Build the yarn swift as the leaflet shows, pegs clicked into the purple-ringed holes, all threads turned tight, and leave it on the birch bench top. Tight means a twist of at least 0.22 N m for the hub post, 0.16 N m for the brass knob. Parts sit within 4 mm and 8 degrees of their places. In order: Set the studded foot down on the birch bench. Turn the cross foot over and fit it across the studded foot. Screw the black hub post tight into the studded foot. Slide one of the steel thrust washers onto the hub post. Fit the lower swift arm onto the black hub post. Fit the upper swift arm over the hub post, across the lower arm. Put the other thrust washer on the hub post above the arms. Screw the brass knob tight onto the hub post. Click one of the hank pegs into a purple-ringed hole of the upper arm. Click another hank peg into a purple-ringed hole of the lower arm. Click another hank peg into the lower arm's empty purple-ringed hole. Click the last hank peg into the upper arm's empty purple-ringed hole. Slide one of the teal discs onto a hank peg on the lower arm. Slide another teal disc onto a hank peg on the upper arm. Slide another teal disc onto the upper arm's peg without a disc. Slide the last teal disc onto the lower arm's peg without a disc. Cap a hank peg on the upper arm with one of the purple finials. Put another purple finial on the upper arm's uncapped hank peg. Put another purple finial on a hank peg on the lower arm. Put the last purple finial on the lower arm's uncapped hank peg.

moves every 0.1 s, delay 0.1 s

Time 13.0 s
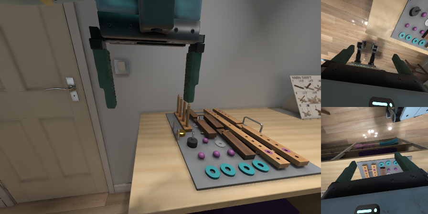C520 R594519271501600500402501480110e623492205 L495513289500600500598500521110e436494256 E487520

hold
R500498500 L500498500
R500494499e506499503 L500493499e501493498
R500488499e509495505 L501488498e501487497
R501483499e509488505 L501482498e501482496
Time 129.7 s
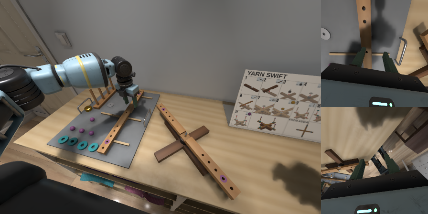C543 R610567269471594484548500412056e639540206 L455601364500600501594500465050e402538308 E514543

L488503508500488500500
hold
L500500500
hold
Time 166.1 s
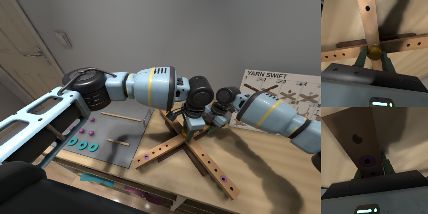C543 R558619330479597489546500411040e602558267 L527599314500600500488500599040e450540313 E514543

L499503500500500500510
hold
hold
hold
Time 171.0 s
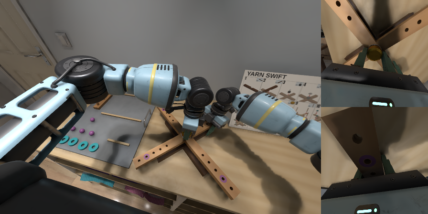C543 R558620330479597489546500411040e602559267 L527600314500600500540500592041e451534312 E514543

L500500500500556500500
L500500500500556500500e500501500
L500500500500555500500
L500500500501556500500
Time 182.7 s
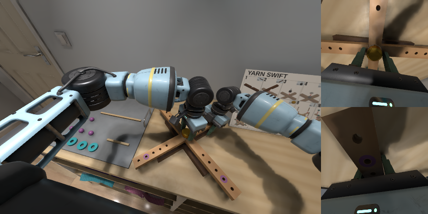C543 R558619330479597489546500411040e602558267 L527600314500600499447500585050e450540313 E514543

L500500500500445500500
L500501499500444500500e500498500
L500499500500444499500
L500499500500444500500
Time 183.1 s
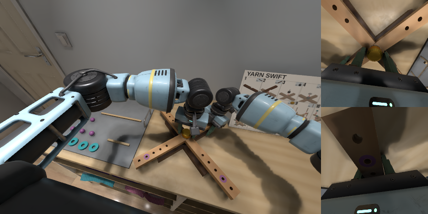C543 R558620330479597489546500411040e602559267 L527601314500600500402500519050e450541313 E514543

L500500500500444500500e500497500
L500500500500445500500
L500500500499445500500
L500500500499444500500e500498500
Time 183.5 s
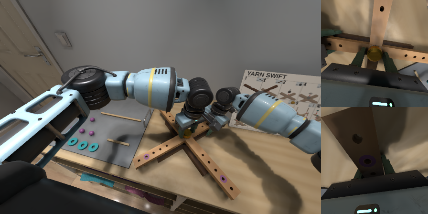C543 R558619330479597489546500411040e602558267 L527601314500600500420500440050e450540313 E514543

L500500500500444500500
L500500500500444500500
L500500500500444500500e500498500
L500500500500444500500
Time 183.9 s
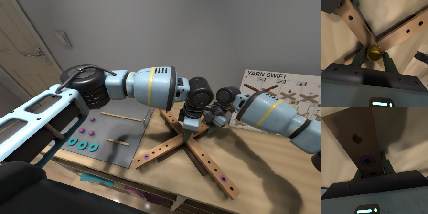C543 R558619330479597489546500411040e603558267 L527600314500600500490500401050e450539313 E514543

L500499499500444500500e500497500
L500500499499445500500
L500500500499445500500e500495499
L500500501500444500500
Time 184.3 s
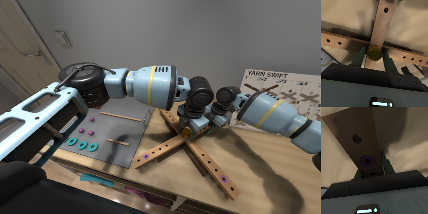C543 R558619330479597489546500411040e602558267 L527600314500600499567500425050e450537312 E514543

L500500500500444500500
L499502499500444500500e499497500
L500499500500444500500
L500499500500444500500
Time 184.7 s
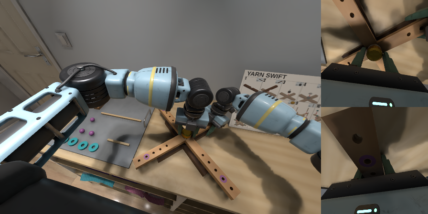C543 R558620330479597489546500411040e602558267 L527601314500600499599500488050e451537312 E514543

L500500500500444499500e500497500
L500500500500444499500
L500500500500444500500
L500500500500448500500e502494499
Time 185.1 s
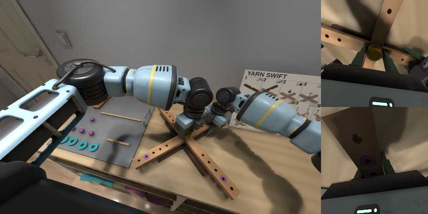C543 R558619330479597489546500411040e602558267 L527600314500600500568500573050e451535312 E514543

L500500500500463500500
L500499500500480500500
L500500499499492500500
hold
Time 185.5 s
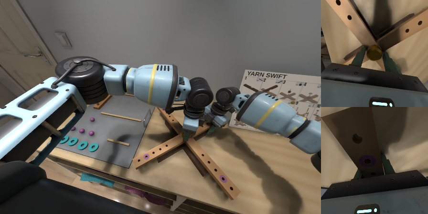C543 R558619330479597489546500411040e602558267 L527601314500600500529500596050e451534312 E514543

L500500500500500500500
L500500500500500500495
hold
L500500500
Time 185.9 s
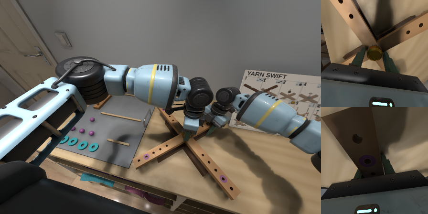C543 R558619330479597489546500411040e602558267 L527600314500600499527501596046e451534312 E514543

L500500500500500500495
hold
L500500500500500500495
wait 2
L500500500500504500500
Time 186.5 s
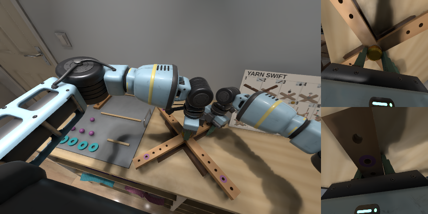C543 R558619330479597489546500411040e602558267 L527600314500600499527501596041e451534312 E514543

L500500500501523500500
L500500500501544500500
L500500500500554500500e499502500
L500500500500555500500
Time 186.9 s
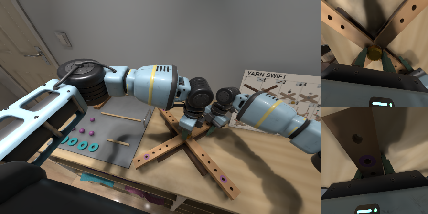C543 R558619330479597489546500411040e602558267 L527601314500600499565501576041e451535312 E514543

L500500500501556500500
L500500500501556500500
L500500500500556500500e498503501
L500500500500556500500
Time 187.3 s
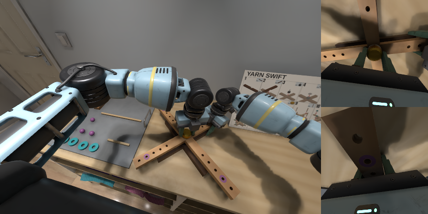C543 R558619330479597489546500411040e602558267 L527601314500600500600500494041e451537312 E514543

L500500500500556500500e499500500
L500500500500556500500
L501500500500556500500
L501500500500556500500e500502500
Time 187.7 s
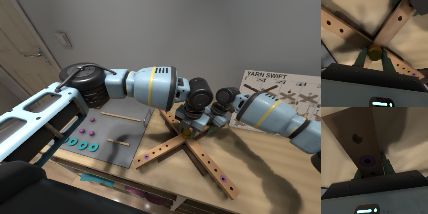C543 R558620330479597489546500411040e602559267 L527601314500600500570500429041e450538313 E514543

L501500500500556500500
L501500500500556500500
L501500500500556500500e499501500
L501500500500556500500
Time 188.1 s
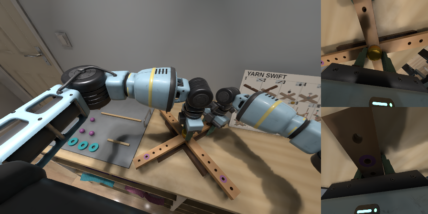C543 R558620330479597489546500411040e602559267 L527601314500600499484499401041e450539313 E514543

L501500500500555500500
L501500500500556499500e499500500
L501500500500556499500
L501500500501556500500
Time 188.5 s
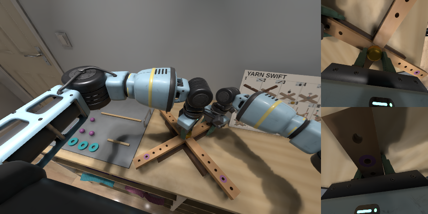C543 R558620330479597489546500411040e602559267 L527601314500600499423499436041e450540313 E514543

L501500499501556500500
L500500499500556500500e499502501
L500500499500556499500
L500500499500556500500e499500500
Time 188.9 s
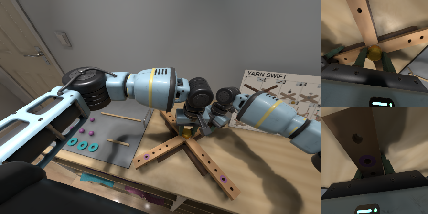C543 R558619330479597489546500411040e602558267 L527600314500600500401500514041e450540312 E514543

L500500500500556500500
L500500500500556500500
L500500500500556500500e500501500
L500500500500553500500
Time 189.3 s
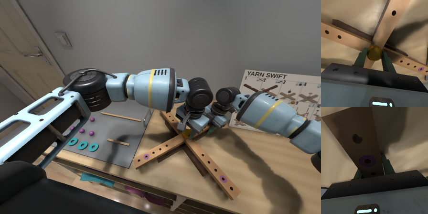C543 R558619330479597489546500411040e602558267 L527601314500600500444500583041e450541313 E514543

L500500500500538500500
L500500500500520500500
L500500500500508500500
hold
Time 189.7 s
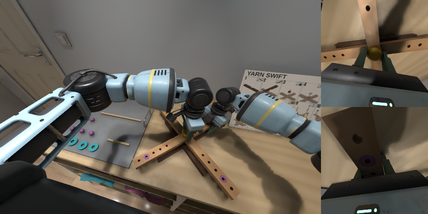C543 R558619330479597489546500411040e602558267 L527601314500600499488501599041e450542313 E514543

hold
L500500500500500500510
L500500500500500500509
hold
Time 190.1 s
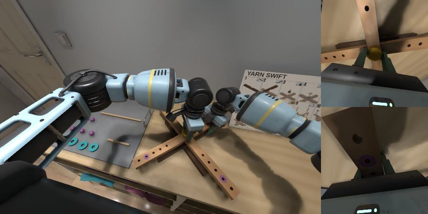C543 R558619330479597489546500411040e602558267 L527601314500600499489501599050e450542313 E514543

hold
L500500500500496500500
L500500500500477500500e500497500
L500500500500457500500
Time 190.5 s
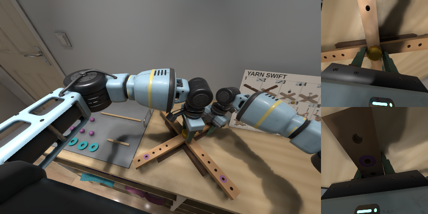C543 R558619330479597489546500411040e602558267 L527601314500600499475500597050e450541313 E514543

L500500500500446500500
L500501500500444500500e500498500
L500500500500445500500
L500500499500445500500
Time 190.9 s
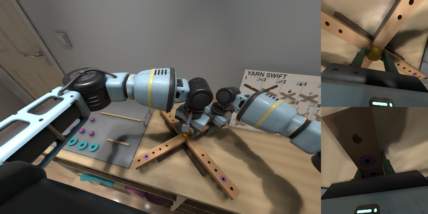C543 R558619330479597489546500411040e602558267 L527601314500600500418500557050e450541313 E514543

L500500499500444500500e500498500
L500500500500444500500
L500500500500445499500e500497500
L500500500500445499500
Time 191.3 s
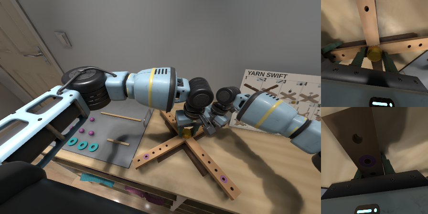C543 R558619330479597489546500411040e603558267 L527601314500600500405500468050e450540313 E514543

L499500500499444500500e500498500
L500500500499443500500
L500499501500444500500e501498500
L500500500500444500500
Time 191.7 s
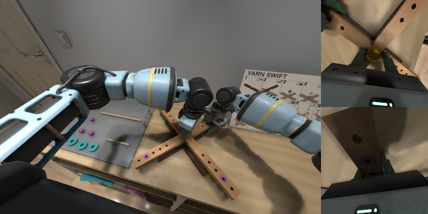C543 R558619330479597489546500411040e603558267 L527600314500600500460500408050e450539313 E514543

L500500500500445500500e500496499
L500500500499445500500
L500500500499447500500
L500502499500452500500e500497500
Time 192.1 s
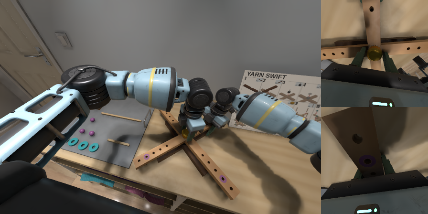C543 R558620330479597489546500411040e602559267 L527601314500600499530499405050e450539313 E514543

L500499500500470500500
L500499500
hold
L500500500500500500495
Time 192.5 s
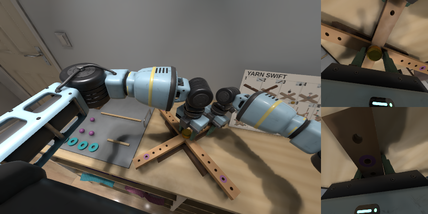C543 R558619330479597489546500411040e602558267 L527601314500600499562500421050e450538313 E514543

hold
L500500500500500500495
hold
L500500500500500500495
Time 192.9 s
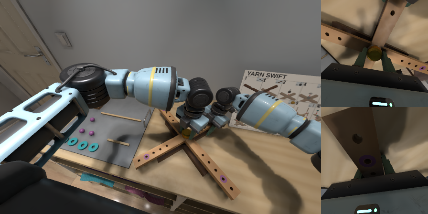C543 R558619330479597489546500411040e602558267 L527601314500600499562500422041e450538313 E514543

hold
L500500500500504500495
L500500500500524500500
L500500500501544500500
L500500500501553500504e499501500
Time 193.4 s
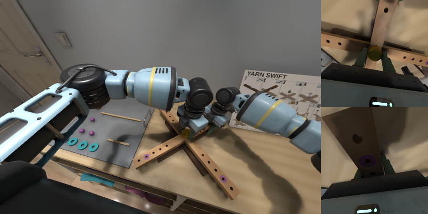C543 R558619330479597489546500411040e602558267 L527601314500600500533500406041e450539313 E514543

L500500500500556500500
L500500500501556500500
L500500500501556500500e500500500
L500500500500556500500
